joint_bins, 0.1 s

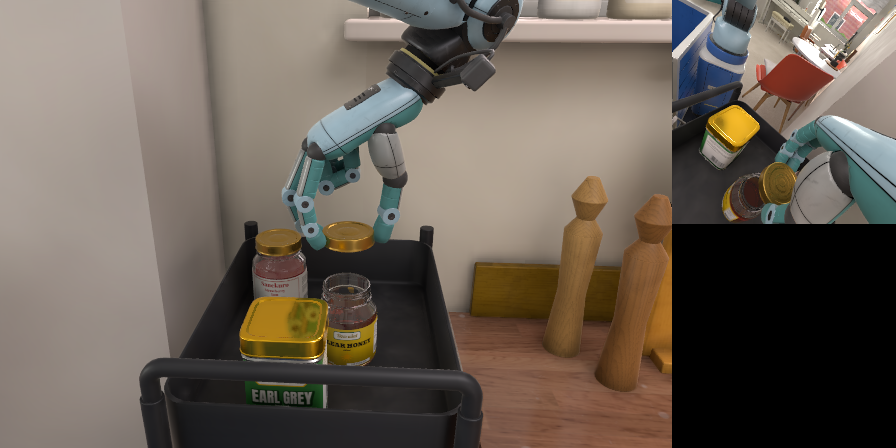R joints 84 34 24 45 20 107 -145, 363 -699 842, 0 0 -100, 47 88 0, 50, tips 19 21 148, 29 89 149, 7 90 148, -12 51 67, -26 50 61. Camera -78 -390 1069, 77 -51 -38, -55 -83 0

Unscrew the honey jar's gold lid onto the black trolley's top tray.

129 134 124 122 134 126 142 79 128 128 128 128 128 128 128 128 128 128 128 128 128 128 128
